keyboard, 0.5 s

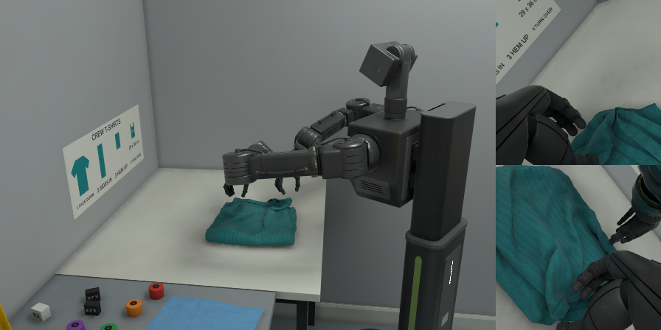R 135 689 1620, 14 99 1, -98 14 -11, 36, tips 13 15 105, 18 64 105, 3 63 105, -10 64 102, -23 66 92. L -55 703 1633, -4 100 2, 91 4 -42, 30, tips 13 -18 104, 17 -61 105, 3 -61 105, -10 -61 102, -23 -63 92. Base. Camera 775, -1 34 94, 100 3 0

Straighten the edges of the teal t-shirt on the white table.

R> d1 f5 s1 e2 l1 L> d3 f5 w1 q2
